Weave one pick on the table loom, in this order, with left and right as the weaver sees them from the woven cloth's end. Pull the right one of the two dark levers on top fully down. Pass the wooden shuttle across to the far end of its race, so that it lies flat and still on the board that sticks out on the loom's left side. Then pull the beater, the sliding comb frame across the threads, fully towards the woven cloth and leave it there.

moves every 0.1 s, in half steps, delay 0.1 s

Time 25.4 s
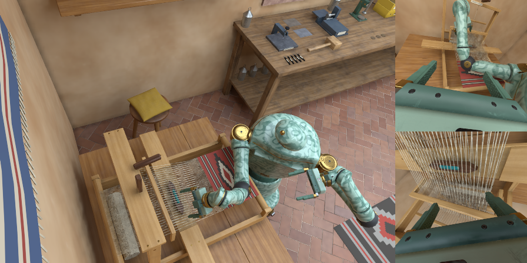C553 R519808366432571518537554424110e590819395 L640779386408537487485497599110e739803362

R511528461533502514500
R504540469534504513500
R502548474534504513500
R499542484534504513500
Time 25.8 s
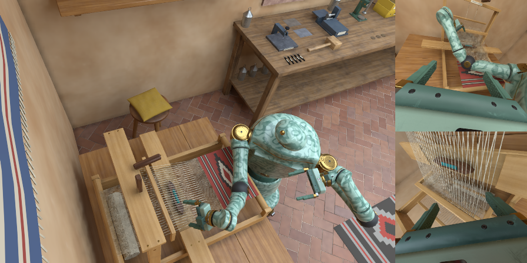C553 R520816359427558537529575440110e588820395 L640779386408537487485497599110e739803362

R496530494532504512500
R492512507530506508500
R490500515530508508500
R490496520527508509500
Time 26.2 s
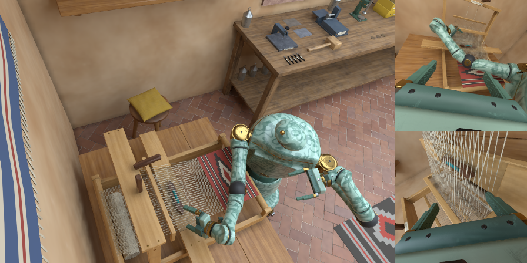C553 R519820359425542552520589458110e584819395 L640779386408537487485497599110e739803362

R492496521527506509500
R492496521527506509500
R490496520524508510500
R491498518521508508500
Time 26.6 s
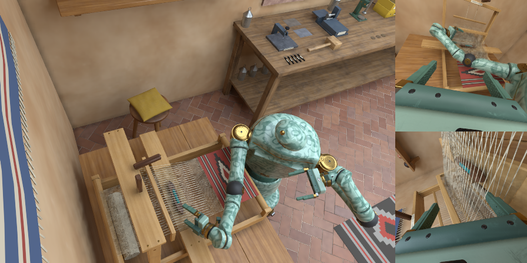C553 R517819363425527561513595473110e582820396 L640779386408537488485497599110e739803362

R491498518519508507500
R491498518517508506500
R494498517516508508500
R495498515514506507500
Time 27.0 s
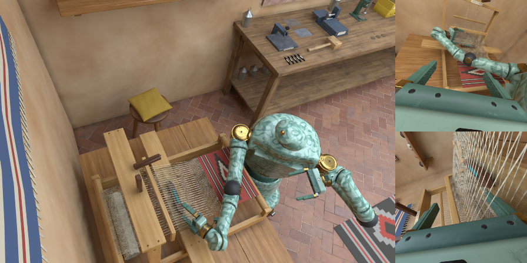C553 R515819366428513569506599487110e578821397 L640779386408537488485497599110e739803362

R496498513513506504500
R496498509509504504500
hold
R501500503500500500500
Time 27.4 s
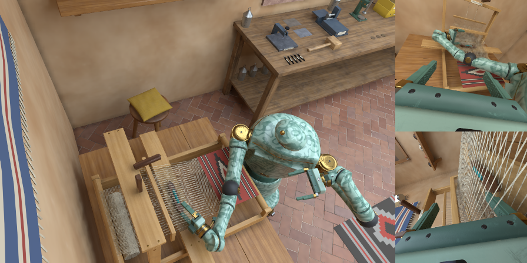C553 R514819368430506571502600494110e577821397 L640779386408537488485497599110e739803362

hold
hold
R496510503498498499500
R491518504496498498500
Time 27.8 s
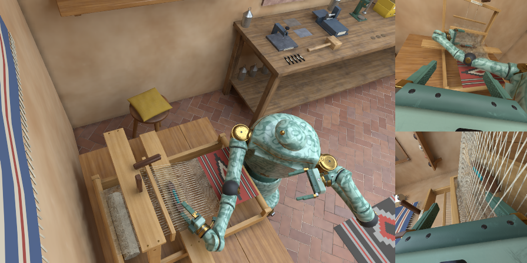C553 R514820368430507571503600493110e577823397 L640779386408537488485497599110e739803362

R493514505496500498500
R495510502
hold
hold
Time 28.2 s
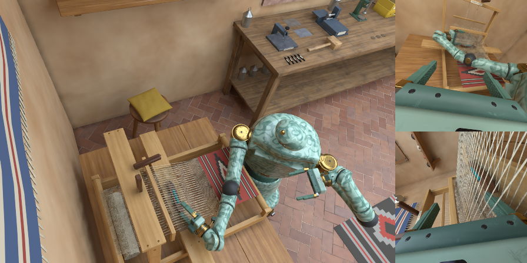C553 R514821368430508571503600492108e577823397 L641779387408537487485497599110e739803362

R497508496493500496500
R501508489486500493500
R506508483479498489500
R512508477475498487500
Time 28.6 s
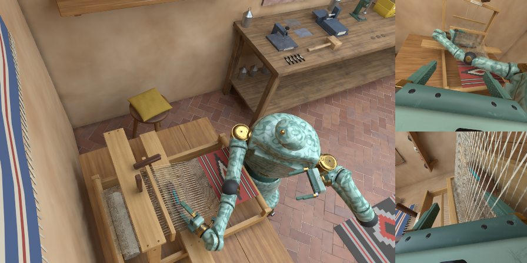C553 R513821368430513571506599487108e576820397 L640779387408537488485497599110e739803362

R513508478472500488500
R513510478472500488500
R511510479473498487500
R511510479473498487500
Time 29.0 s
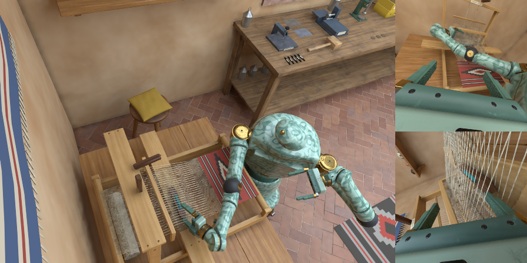C553 R516821363432532566514594468108e576810395 L641779387408537487485497599110e739803362

R509510482477500488500
R507508486484500492500
R503500495493500496500
R498490504504498502500
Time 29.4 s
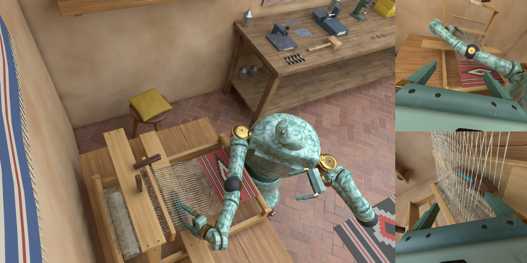C553 R517822361434542562518589458109e576807395 L640779387408537487485497599110e739803362

R492488516519496507500
R490490524528496512500
R491498522525496513500
R495502515516498508500
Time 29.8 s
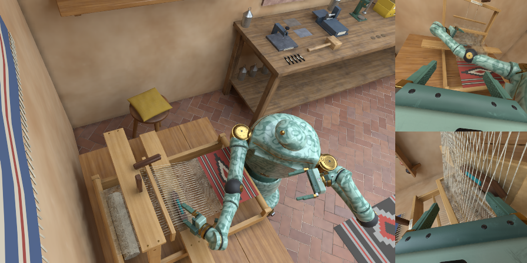C553 R516820364430528565513595473110e579816396 L640779386408537488485497599110e739803362

R498506508509500504500
R500506504504500502500
hold
R499506502
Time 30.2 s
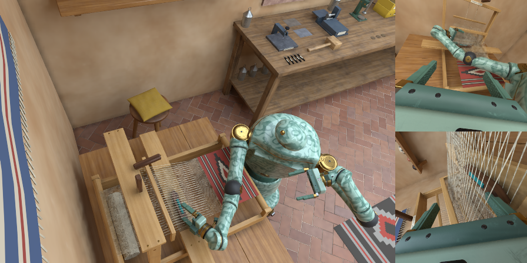C553 R515821365429524566511597477109e579819396 L641779386408537488485497599110e739803362

hold
hold
R503506495492500494500
R506508487483500489500
R510510480473500487500
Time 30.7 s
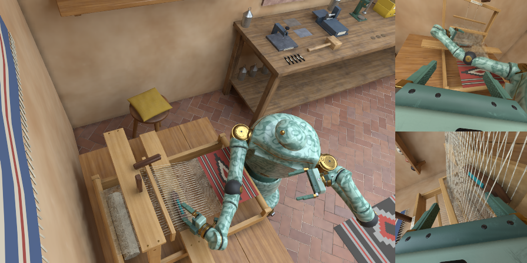C553 R516821364430530565514595471108e579816396 L640779387408537488485497599110e739803362

R513512475470500485500
R514514471466500483500
R514516471466500483500
R515518470463498484500
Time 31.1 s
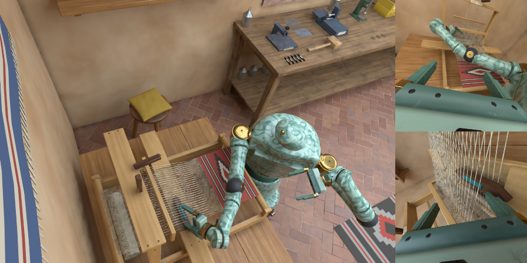C553 R518823359434550556522584451108e580809395 L641779387408537487485497599110e739803362

R516518468463498484500
R520520465465500485500
R520520461465500485500
R522522455465500485500
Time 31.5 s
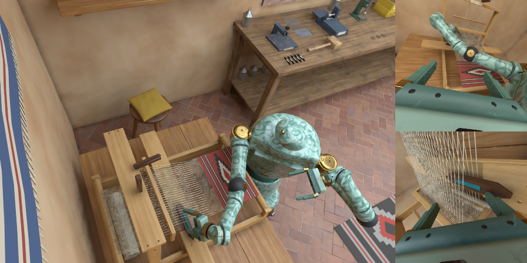C553 R521825353439566543529570435108e582808394 L641779387408537487485497599110e739803362

R525522454466498487500
R528522453464498491500
R528522453464498496500
R524520461471500499500
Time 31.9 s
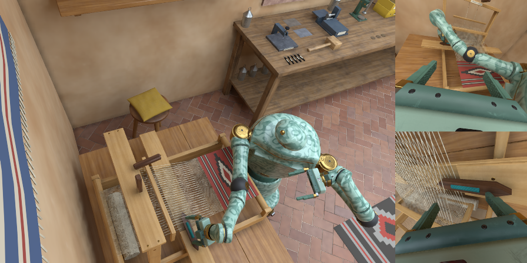C553 R526828344444579524534549419109e584807394 L640779387408537488485497599110e739803362

R519512471481500502500
R506492487493498501500
R496472504504496500500
R486466524517498502500
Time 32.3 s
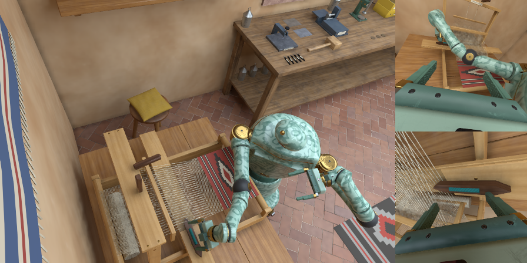C553 R529828339443581514534540415110e588809394 L640779386408537488485496599110e739803362

R479476538528500503500
R476484544534500504500
R473484545536502504500
R479484543534502508500
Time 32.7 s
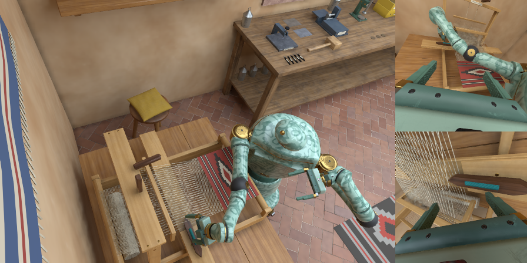C553 R524823347441575530534557425110e584805394 L640779386408537488485497599110e739803362

R480486539533502510500
R483490534532500512500
R484490532531500513500
R487492531530500513500
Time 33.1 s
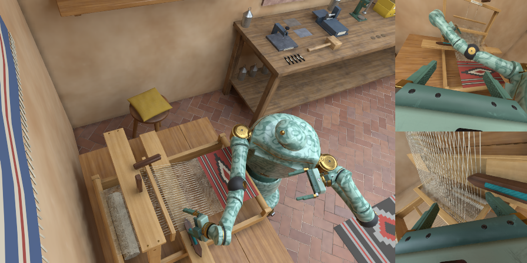C553 R520820355435559548527577443110e580805394 L640779386408537488485497599110e739803362

R487494527528500512500
R490508520519500507500
R495522511509500504500
R500518504
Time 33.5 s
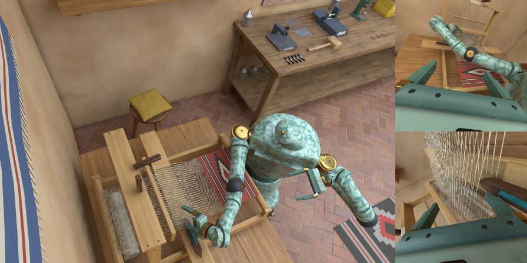C553 R518821359433548556523586454110e580809395 L640779386408537488485497599110e739803362

hold
hold
hold
R504508496494500495500
R507510490485500490500
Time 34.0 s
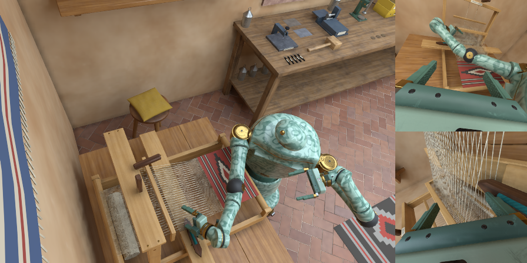C553 R518822359432547556522586454109e580811395 L640779387408537488485497599110e739803362

R512512481477500488500
R513514475473500487500
R516516468470498485500
R518518464469498487500
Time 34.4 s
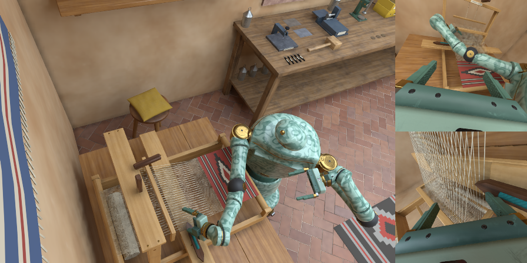C553 R520824355436561547528575441109e581809394 L641779387408537487485497599110e739803362

R521520463469498487500
R521520462469498487500
R522520460468498488500
R523520458469500491500
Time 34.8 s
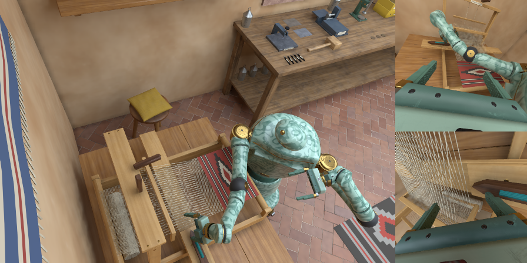C553 R525827347442577529535555424109e584807394 L640779387408537488485497599110e739803362

R521518466475500496500
R515514474482498500500
R509510487491498500500
hold
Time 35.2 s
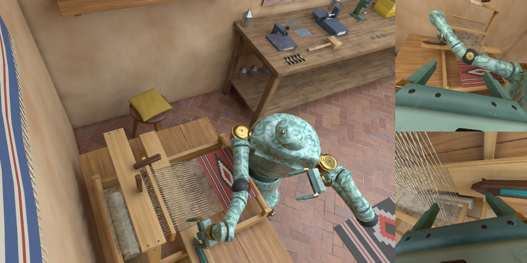C553 R528829342443580518536544418109e587809394 L640779387408537488485497599110e739803362

hold
R503506495
R505502494
R504480504501498498500
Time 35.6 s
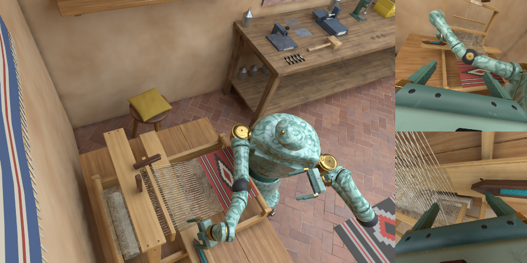C553 R528829341443580517536543417109e587808394 L641779387408537487485497599110e739803362

R502456514498494499495
R492444525496484498500
R485450530495472497494e513534504
R479460532493464496500e502546505
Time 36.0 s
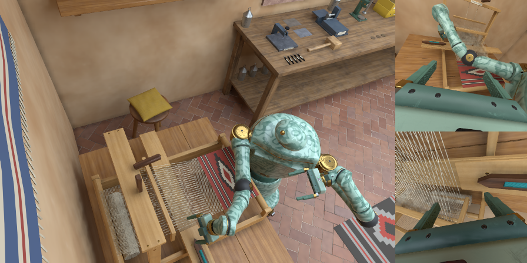C553 R527819345443582508546540421100e590811394 L640779387408537488485497599110e739803362

R479466530490464497495e493540505
R479466530490464497500e491528504
R478468531492464498496e489516504
R473472536493464496500e486510502
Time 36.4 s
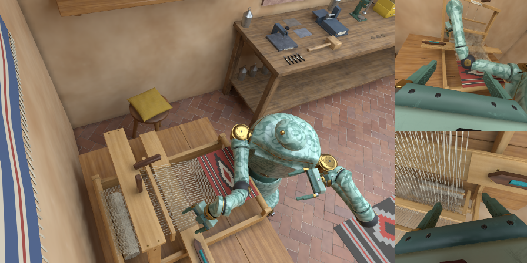C553 R522812351445583487567534434091e589817395 L640779386408537488485496599110e739803362

R468474542493464496496
R461478547493464496500
R453480550492466498497
R448486555492466498500
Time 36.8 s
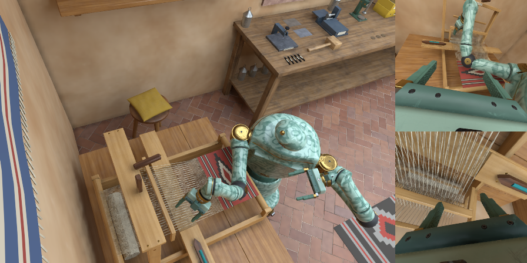C553 R516808359452583471581530450083e586818395 L640779386408537488485496599110e739803362

R444488559493464496500
R443488561491464496500
R445488562491464496495
R444488564493464496500
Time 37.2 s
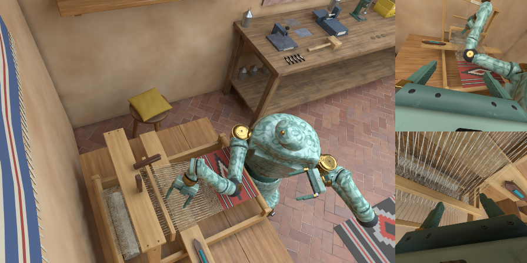C553 R502805373466581453594524474079e574810396 L640779386408537488485497599110e739803362

R445488562492464498497e445430513
R444488564492464498500e444416519
R445486564493466496500e441406529
R446488563493466496500e433410540
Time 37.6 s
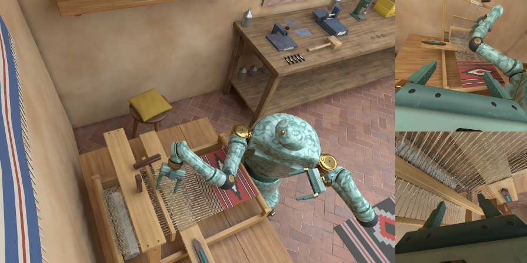C553 R491803386482579441598521499076e562793400 L640779386408537488485496599110e739803362

R445488562492464498495e427416553
R445492560492464498500e424428563
R451500549492468498500e428448564
R467522513495478497500e454484539
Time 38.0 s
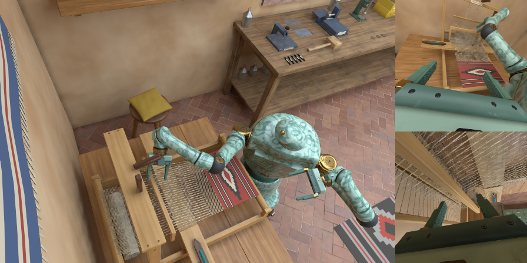C553 R479802397501575433595520523071e546778412 L640779387408537488485497599110e739803362

R485544477498490499500e482522504
R497552461e502538483
R502542465
R503522481499500502500
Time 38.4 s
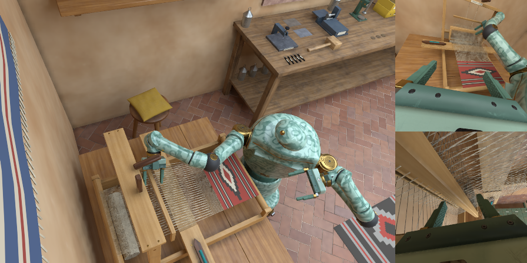C553 R478811391504574433594519528071e545783411 L640779386408537488485496599110e739803362

hold
R500500500500500500500
hold
hold
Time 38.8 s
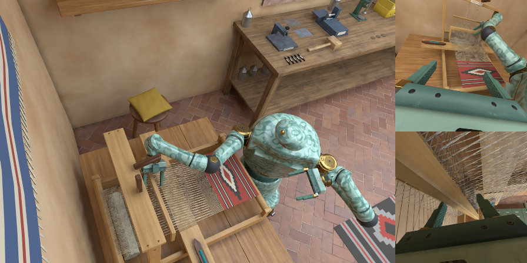C553 R478812390504574433594520528071e545784411 L640779386408537488485497599110e739803362

R501498503500500500460
R501498503500500500460
R499498502500500500461
hold
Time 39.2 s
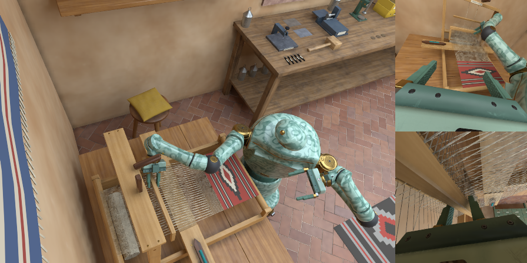C553 R478812390505574433594519529029e545784411 L641779386408537487485497599110e739803362

R501498503499502502495
R518498509
R541498521
R565498535e555466476
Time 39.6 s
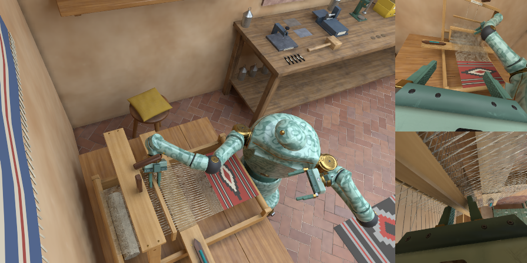C553 R482812392505574433594520529029e548783409 L640779386408537488485496599110e739803362

R580498542e567452478
R587498546e569450483
R587498546e566454488
R589498546e563458491
